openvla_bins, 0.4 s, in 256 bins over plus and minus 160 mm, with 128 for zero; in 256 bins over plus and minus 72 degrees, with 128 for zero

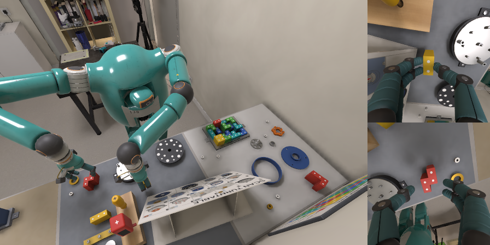R -431 225 712, 1 65 76, -100 6 -3, 56, tips 0 -37 145, 12 36 146, -12 36 146. L -170 248 700, 2 64 77, -49 -66 57, 17, tips 0 17 145, 12 -18 146, -12 -17 147. Base. Camera 787, -2 -64 -76

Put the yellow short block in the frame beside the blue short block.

128 128 128 128 128 128 115 128 128 128 128 128 128 128 128 128 176 76 129 128 116 113 4 128 128 128 128 129 128 128 128 128 128 128 128
